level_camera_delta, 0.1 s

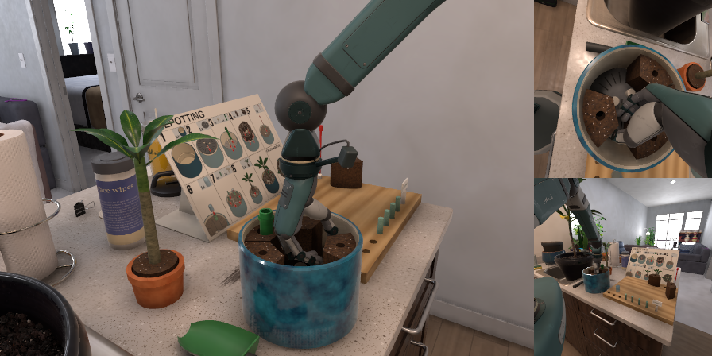R 83 341 561, 56 80 21, -75 60 -27, 26, tips 15 26 124, 24 67 125, 7 67 126. Base. Camera 1358, -1 36 93, 100 3 0

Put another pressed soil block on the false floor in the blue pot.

R502500496500511500499t500500500i500500500m500500500 B500500500
